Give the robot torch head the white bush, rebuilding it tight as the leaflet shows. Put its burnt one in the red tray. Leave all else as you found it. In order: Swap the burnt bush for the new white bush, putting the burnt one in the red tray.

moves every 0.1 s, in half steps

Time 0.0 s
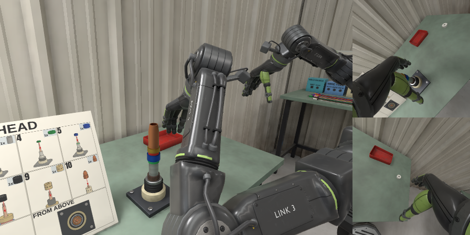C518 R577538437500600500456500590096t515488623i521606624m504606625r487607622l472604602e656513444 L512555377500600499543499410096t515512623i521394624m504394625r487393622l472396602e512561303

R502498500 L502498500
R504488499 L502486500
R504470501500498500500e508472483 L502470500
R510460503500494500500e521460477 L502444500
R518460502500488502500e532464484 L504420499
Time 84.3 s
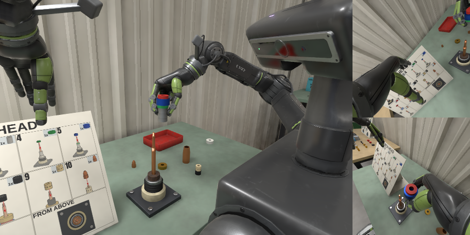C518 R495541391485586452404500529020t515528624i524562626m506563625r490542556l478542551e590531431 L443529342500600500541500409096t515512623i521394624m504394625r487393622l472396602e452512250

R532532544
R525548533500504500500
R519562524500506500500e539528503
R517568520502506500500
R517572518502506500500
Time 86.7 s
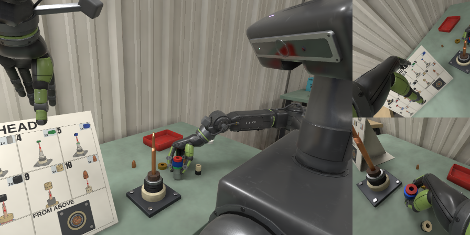C518 R505598407478586455410500543020t515528624i524562626m506563625r490542556l478542551e614556431 L443529342500600500541500409096t515512623i521394624m504394625r487393622l472396602e452512250

hold
hold
R502498500
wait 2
R500502500
R500504500
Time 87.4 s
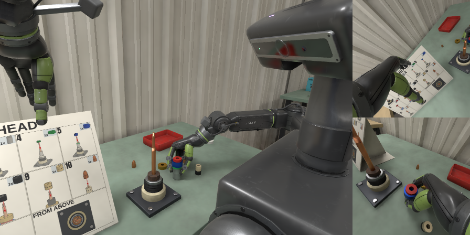C518 R505598407478586455410500543020t515528624i524562626m506563625r490542556l478542551e614556431 L443529342500600500541500409096t515512623i521394624m504394625r487393622l472396602e452512250

R502504500
R502504498
R502504498
R500504500
R500496500
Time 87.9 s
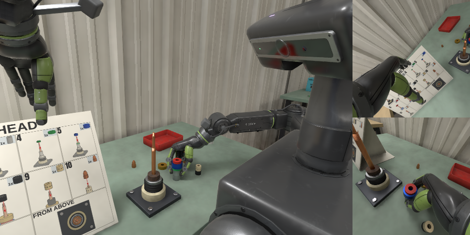C518 R505599407478586455410500543020t515528624i524562626m506563625r490542556l478542551e614557431 L443529342500600500541500409096t515512623i521394624m504394625r487393622l472396602e452512250

hold
hold
hold
R502498500
hold
Rt501512497i499493498m500495498r500501500
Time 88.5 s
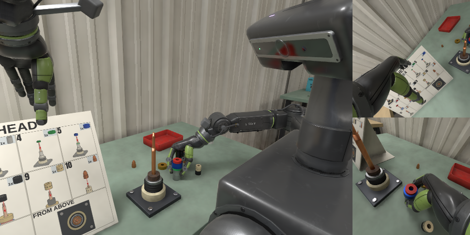C518 R505599407478586455410500543020t515528624i524562626m506563625r490542556l478542551e614557431 L443529342500600500541500409096t515512623i521394624m504394625r487393622l472396602e452512250

Rt500504499i500498499m500498499r500501500
R500496500t500499500i500501500m500501500r500499500
Rt500497500i500504500m500503500r500499500
R500494500t500495500i499507500m500505500
R500480500t500482499i499520499m500518500r500499502l500499501
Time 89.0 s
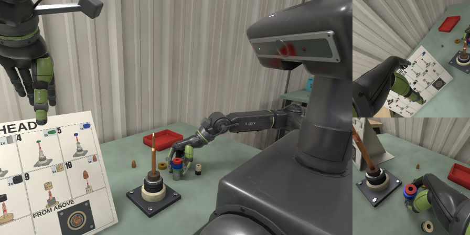C518 R505599407478586455410500543026t515525624i524566626m506566625r490542556l478542551e614557431 L443529342500600500541500409096t515512623i521394624m504394625r487393622l472396602e452512250

R500464500t500478499i499525499m500523500r500499506l501498505
R502448500t500483500i500519500r500499505l500498504
R500438500i500509500
R498434498m500503500r500500502l501498503
R493440493500498500500r500500502l501499503
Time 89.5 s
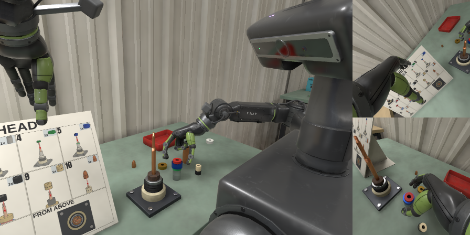C518 R505585407478586455410500543071t515504624i524590626m507589625r490541562l478539556e613553431 L443529342500600500541500409096t515512623i521394624m504394625r487393622l472396602e452512250

R482456484500494500500r500500502
R470472474500490500500t500501500r500500502
R457480463500486500500r500500502l500500501e445482511
R452486460500484500500r500500502l500500501
R459496465500486500500
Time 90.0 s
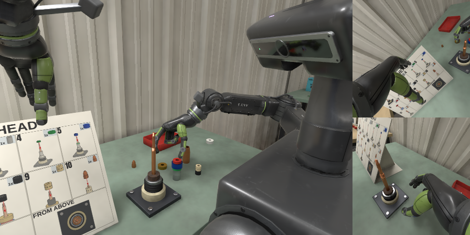C518 R498578400482587453406500535070t515504624i524590625m507589625r490540565l479538558e601548433 L443529342500600500541500409096t515512623i521394624m504394625r487393622l472396602e452512250

R472508473500490500500l500501501
R486522486500494500500
R495528495
R502518498
hold
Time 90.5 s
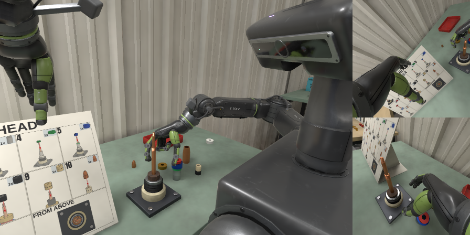C518 R492582395486587452404500529070t515504624i524590625m507589625r490541566l479539560e596550434 L443529342500600500541500409096t515512623i521394624m504394625r487393622l472396602e452512250

hold
hold
Rt500499500i499501500m500499500
Rt500495500i497505500m499486496
Rt500490500i494511500m498463478
Rt500486499i493514499m499458460
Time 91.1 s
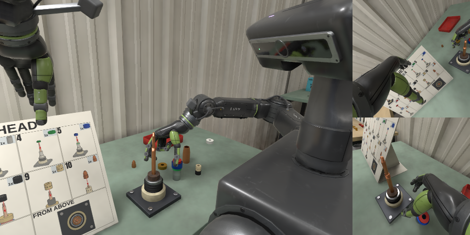C518 R493582395486587452404500529068t515497625i519598626m504563613r490541566l479539560e596550434 L443529342500600500541500409096t515512623i521394624m504394625r487393622l472396602e452512250

Rt500488499i494510498m501471457
Rm502489471
Rm501499489
Rm500500496
Rt500501500i500499500m500500498
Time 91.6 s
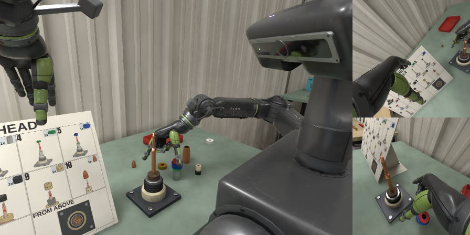C518 R493582395486587452404500529071t515488623i515604624m506544576r490541566l479539560e596550434 L443529342500600500541500409096t515512623i521394624m504394625r487393622l472396602e452512250

R497502492t500512501i500488501
R493504479t500516501i500488501
R491506465t500515501i500490500
R489506461t500513500i500491499
R488506459t500506500i500489500
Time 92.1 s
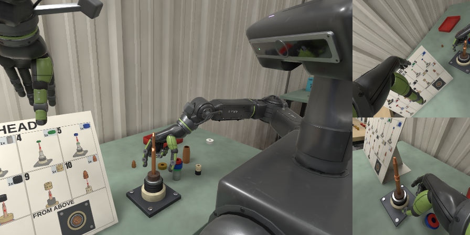C518 R490584388486587452404500529043t515507624i515587625m506544574r490541566l479539560e592550434 L443529342500600500541500409096t515512623i521394624m504394625r487393622l472396602e452512250

R490506459t500506500i500495500
R491504465t500501500
R492502473t500506500i500496500m500500499
R496500482t500503500i500497500m500499500
Rt501505500i501493500m500500499l500500499e498492500
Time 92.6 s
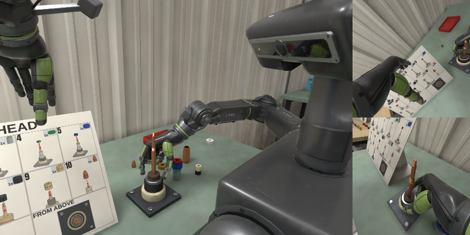C518 R488585381486587452404501529034t515513624i515580625m506543574r490541566l479539560e586550434 L443529342500600500541500409096t515512623i521394624m504394625r487393622l472396602e452512250

Rt501500500i500499500m500500501l501500500
Ri500501500
Rt499500500i500499500l500500501
Rt500504500i500495500
Ri500495500
Rt500505500i500495500m500500499
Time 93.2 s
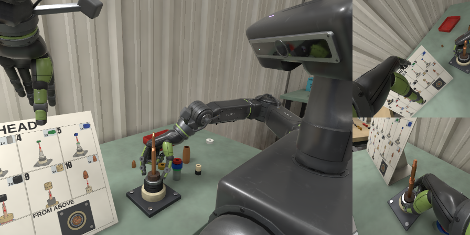C518 R488585381486587452404500529028t515516624i515575626m506544575r490540566l478539560e586549434 L443529342500600500541500409096t515512623i521394624m504394625r487393622l472396602e452512250

Rt500504500i500495500
Rt500504500i500495500
Rt500504500i500495500
Rt500504500i500495500
Rt500504500i500495500
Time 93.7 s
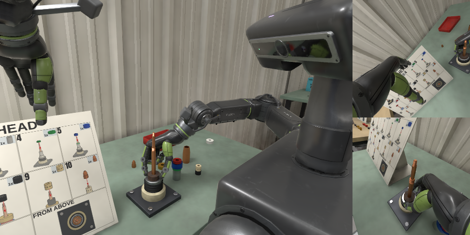C518 R488585381486587452404500529019t516522625i515569626m506544574r490540566l478539560e586549434 L443529342500600500541500409096t515512623i521394624m504394625r487393622l472396602e452512250

Rt500501500i500499500
Rt500504499i500495499l501500499
Rt500508498i501491497m500500498r500500498l501500497
Rt500512498i501488497m500500497r500500497
Rm500500497
Ri502488497m500500497r500500497l500500497
Ri502488497m500500497r500500497
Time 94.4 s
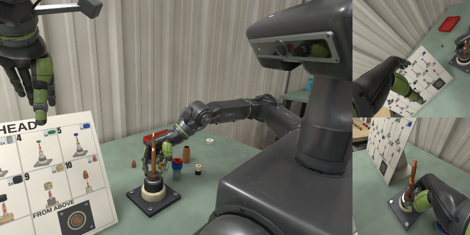C518 R488585381486587452404500529017t515524624i515567625m506544571r490540563l479539557e586549434 L443529342500600500541500409096t515512623i521394624m504394625r487393622l472396602e452512250

Rt501511497m500500497
Rm500500497r500500497l501501498
R502486500
R502468500t501511498m500500497r500501497l500501498
R502452500
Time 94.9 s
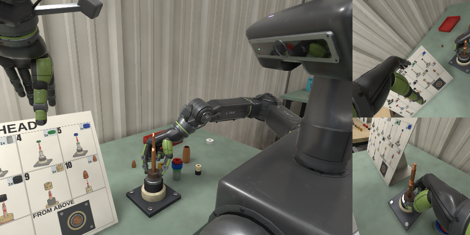C518 R488582381486587452404500529017t515524624i516567625m507544566r491540559l479540553e586547434 L443529342500600500541500409096t515512623i521394624m504394625r487393622l472396602e452512250

R502440500m500500497l500501498
R500434500m500501498r499501498
R500432500
R502432502
R502434502r500502499l500501500
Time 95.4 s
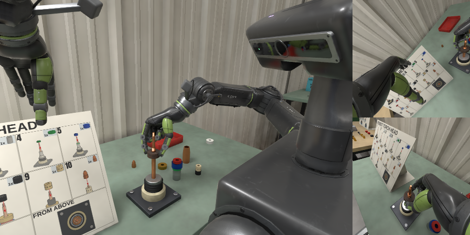C518 R488566381486587452404500529018t515524624i516567625m507545563r490542556l479541551e585540433 L443529342500600500541500409096t515512623i521394624m504394625r487393622l472396602e452512250

R502434500e497466492
R502434500
R502436500
R500442500
R501450506
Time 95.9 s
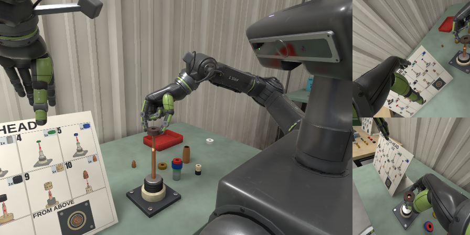C518 R488551381486587452404500529018t515524624i516567625m507545563r490543556l478542551e583533431 L443529342500600500541500409096t515512623i521394624m504394625r487393622l472396602e452512250

R502460516
R503474538
R503488564
R501504583500506500500
R502516589500514500500
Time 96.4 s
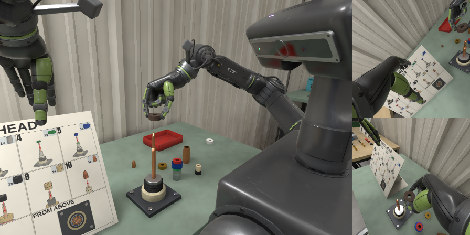C518 R488544393485587452405500530018t515524624i516567625m507545563r490543556l478542551e585534431 L443529342500600500541500409096t515512623i521394624m504394625r487393622l472396602e452512250

R503524582500520500500e529512504
R505528570500524502500
R505530564500528502500
R504532562500530500500
R504532562502530500500
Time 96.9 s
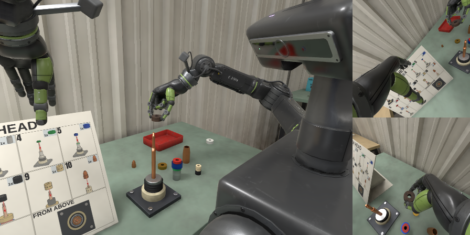C518 R488552413475586456414500551018t515524624i516567625m507545563r490543556l478542551e593538432 L443529342500600500541500409096t515512623i521394624m504394625r487393622l472396602e452512250

R504532562502528500500
R504532562500528500500
R503532564500530500500
R502532562502530500500
R502532562502528500500
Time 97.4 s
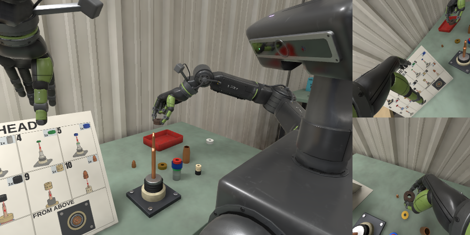C518 R487561431464587465431500572018t515524624i516567625m507545563r490543556l478542551e596541433 L443529342500600500541500409096t515512623i521394624m504394625r487393622l472396602e452512250

R504532562500528500500
R504532562500530500500
R502532560502530500500
R502532560502528500500
R502532560500528500500
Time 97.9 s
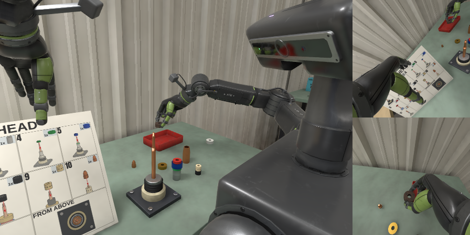C518 R487570448457587476452500588018t515524624i516567625m507545563r490543556l478542551e596544434 L443529342500600500541500409096t515512623i521394624m504394625r487393622l472396602e452512250

R502532562500528502500e490502501
R502532562502528500500
R502530562502530500500
R502532560500530500500
R502532560500528500500
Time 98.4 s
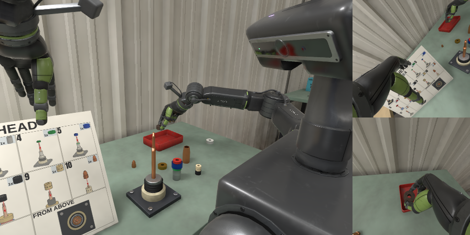C518 R487579466451587488477501597018t515524624i516567625m507545563r490543556l478542551e592546434 L443529342500600500541500409096t515512623i521394624m504394625r487393622l472396602e452512250

R501532554502526500500
R502534544502522500500t502511497i501489497m500500499
R502536530502516500500
R502538514
R503528504
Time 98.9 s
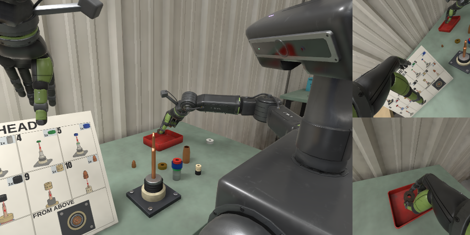C518 R487589477451587497493500600017t516524624i515567625m507545562r490543556l478542551e587549434 L443529342500600500541500409096t515512623i521394624m504394625r487393622l472396602e452512250

R502512500
hold
hold
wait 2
R502498500
R501500504
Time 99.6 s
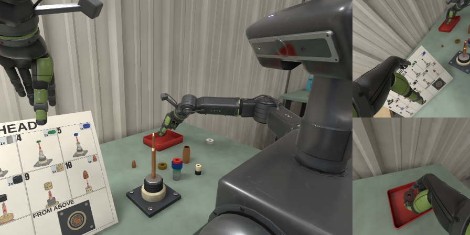C518 R487591477450587497494500600017t516524624i515567625m507545562r490543556l478542551e587550434 L443529342500600500541500409096t515512623i521394624m504394625r487393622l472396602e452512250

R501504508
R499504508
R499504508
R499504506
R501506504t500511498
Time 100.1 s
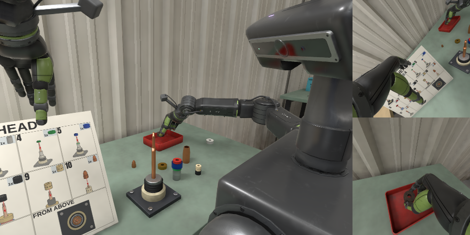C518 R486593479450587497493500600017t516524624i515567625m507545562r490543556l478542551e586551434 L443529342500600500541500409096t515512623i521394624m504394625r487393622l472396602e452512250

R502508502
R502508500
R502508500
R500508500
R500510500
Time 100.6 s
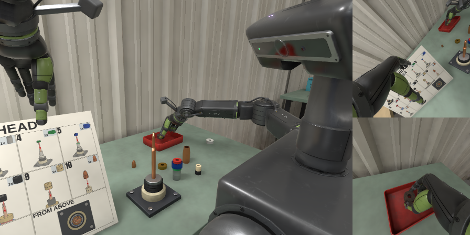C518 R486596480450587497494500600018t515523624i515567625m507545562r490543556l478542551e586552435 L443529342500600500541500409096t515512623i521394624m504394625r487393622l472396602e452512250

R502510498
R502510498
R502508498
R502508500
R502508500
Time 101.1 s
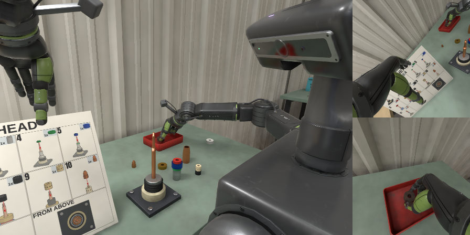C518 R486599479450587497494500600018t515523624i515567625m507545562r490543556l478542551e586554435 L443529342500600500541500409096t515512623i521394624m504394625r487393622l472396602e452512250

R502510500
R502510498
R502510498
R500508498
R500508500
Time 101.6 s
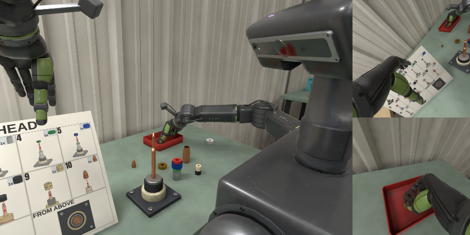C518 R486602479450587497494500600018t516523624i515567625m507545562r490543556l478542551e586555435 L443529342500600500541500409096t515512623i521394624m504394625r487393622l472396602e452512250

R502498500
hold
hold
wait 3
R500496498t500508498i501492498
R500492498t500502500i500498500
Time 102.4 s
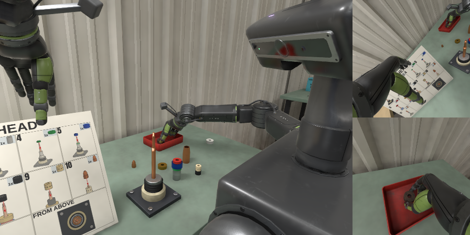C518 R486602479451587497494500600018t515523624i515567625m507545562r490543556l478542551e586555435 L443529342500600500541500409096t515512623i521394624m504394625r487393622l472396602e452512250

R500478498t500499500i500501500
R502462500t500497500i500503500
R502444500t500495500i500506500m500500501r500500501
R506436499t500485500i500517500m500499505r500499502l500500503
R518446502500498500500t500489500i500514500m500499508r500498506l501498505
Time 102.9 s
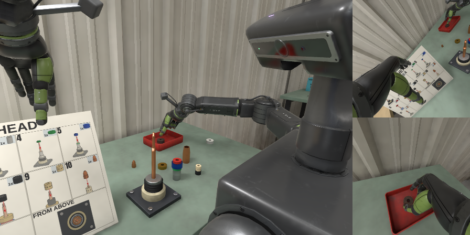C518 R487590479450587497493500600033t515513624i515579626m507544565r490543557l478542553e587551434 L443529342500600500541500409096t515512623i521394624m504394625r487393622l472396602e452512250

R535462503500494500500t500493500m500499509r500499504l501496504
R558474508500490500500r500498506l501498504
R578480510500488500500m500500504r500499505l500500502
R590484510498486500500r500498503l500500502
R592486510498484500500r500500502l500500502
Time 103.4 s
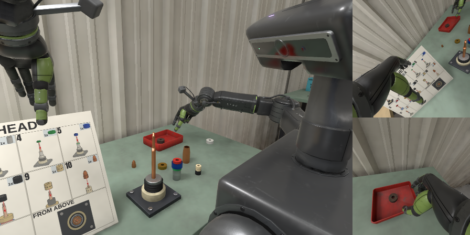C518 R505584482451587491483500599039t515509624i515584625m507543574r490540565l479539558e602550433 L443529342500600500541500409096t515512623i521394624m504394625r487393622l472396602e452512250

R594490510500484500500r500500501
R594498510500484500500
R592512510500484500500l500500501
R590520512500484500500
R590526510498486500500
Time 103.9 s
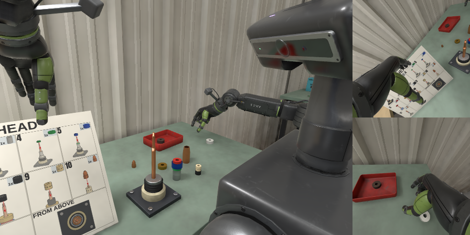C518 R530587485452587485469500595039t515509624i515584625m507543574r490540566l478539560e623553427 L443529342500600500541500409096t515512623i521394624m504394625r487393622l472396602e452512250

R590526510498486500500
R580526508500486500500m500500501
R564524508500488500500
R539526503
R520528501500498498500
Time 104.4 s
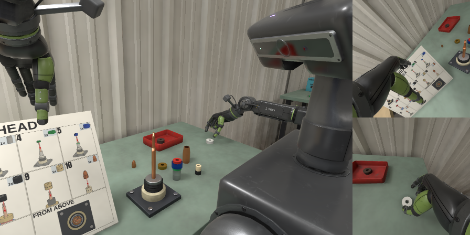C518 R547594487454586480461500592039t515509624i515584625m507543575r490540566l478539560e634556421 L443529342500600500541500409096t515512623i521394624m504394625r487393622l472396602e452512250

R506518499
R502506500
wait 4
R498498498
hold
hold
hold
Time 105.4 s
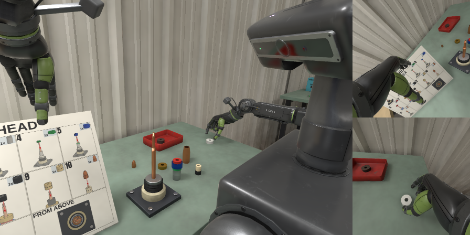C518 R547596487454587480461500592039t515509624i515584625m507543575r490540566l478539560e634556421 L443529342500600500541500409096t515512623i521394624m504394625r487393622l472396602e452512250

R497508490t500505500i500495500
R494520483
R496528486i500495500
R499526494t499504500i500495500
R500516500i500495500
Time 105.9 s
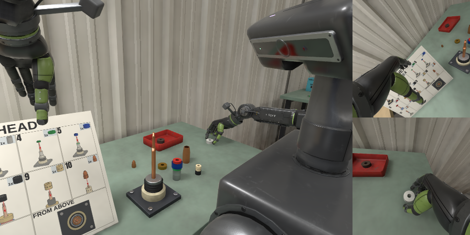C518 R546602485454587480461500592030t515515624i515577625m507543575r490540566l478539560e635557421 L443529342500600500541500409096t515512623i521394624m504394625r487393622l472396602e452512250

Rt500503500i500495500
Rt500504500i500495500
Rt500504500i500495500
R500498498t500504500i500495500
Rt500504500i500495500
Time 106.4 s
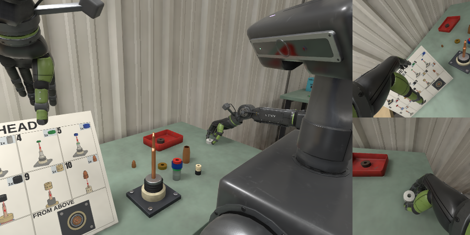C518 R546602485454587480461500592022t515520624i515570625m507543575r490540566l478539560e635557421 L443529342500600500541500409096t515512623i521394624m504394625r487393622l472396602e452512250

Rt500504500i500495500
Rt500504500i500495500
Rt500501500i500498500
Rt501505499i501494498m500500498r500500499l501500499
Rt501510498i502490497m500500497r500500497l501500497
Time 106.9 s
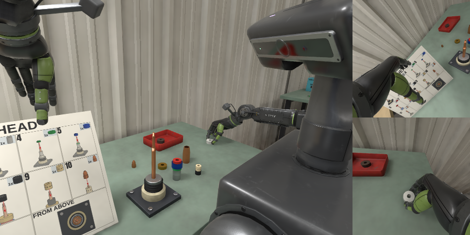C518 R546602485454587480461500592019t515522624i515567625m507543574r490540565l479539559e635557421 L443529342500600500541500409096t515512623i521394624m504394625r487393622l472396602e452512250

Rt501512498i502489497m500500497
Rt500512497i501489497m500500497r500500497
Rm500500497r500500497l500500498
Rm500500497l500500498
Rm500500497r500500497l500500498
Rt501512498m500500497r500500497l501501498
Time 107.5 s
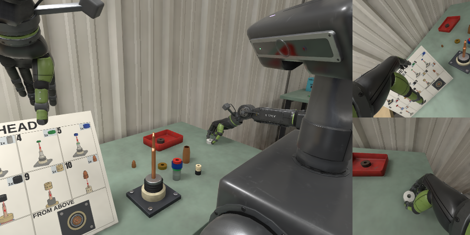C518 R546603485454587480461500592017t515523624i515567625m507544568r490540560l479539555e635557421 L443529342500600500541500409096t515512623i521394624m504394625r487393622l472396602e452512250

R500494498
R498480498m500500497r500501498l500501498
R498462498
R495448493500496500500
R489444481500494500500m500501498r499501499l500501498
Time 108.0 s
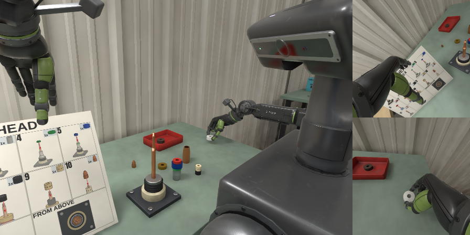C518 R546597485454587480460500592017t515523624i515567625m507544565r491541558l479541552e635556421 L443529342500600500541500409096t515512623i521394624m504394625r487393622l472396602e452512250

R477448463500490500500
R466456444500484500500
R459460433500480500500r500501499
R456460429500480500500
R456458427500480500500e492488503
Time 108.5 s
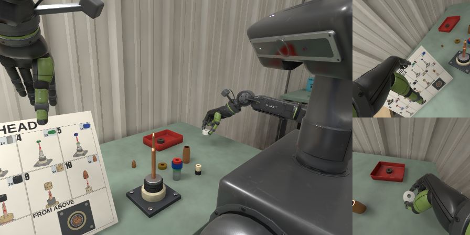C518 R538584470458587474447500585018t515523624i515567625m507545563r490542556l478542551e635555421 L443529342500600500541500409096t515512623i521394624m504394625r487393622l472396602e452512250

R456458427500478500500e490486503
R456458427498478500500
R456460425498480500500
R456458427500480500500
R456460427500478500500
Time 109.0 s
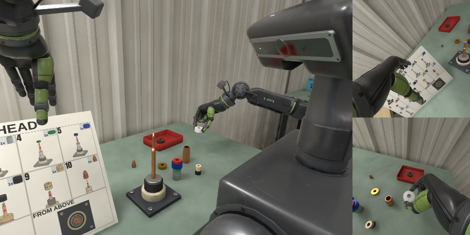C518 R527574450464587466432500573018t515523624i515567625m507545563r490542556l478542551e631552423 L443529342500600500541500409096t515512623i521394624m504394625r487393622l472396602e452512250

R456458427498478502500
R456460427498480500500
R456458427500480500500e462480517
R456458425500478500500e462472515
R456458427498478500500e458474516
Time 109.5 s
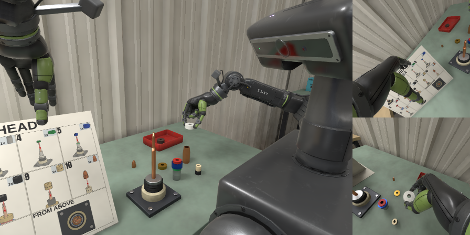C518 R516564432470587460420500560018t515523624i515567625m507545563r490542556l478542551e621547428 L443529342500600500541500409096t515512623i521394624m504394625r487393622l472396602e452512250

R456460427498480500500
R456460427500480502500
R456458427500480502500
R458458427500480500500
R458460427500480500500
